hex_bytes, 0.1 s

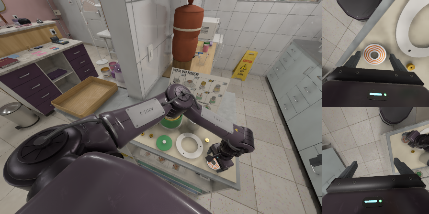R 514 356 63, 0 100 0, -83 0 55, 110. L 295 661 181, 0 100 0, -25 0 97, 87. Base. Head 34 48. Camera 692, 0 74 67, 100 0 0

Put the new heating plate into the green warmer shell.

80080080080080080000080580381A80080080034D800800800800800
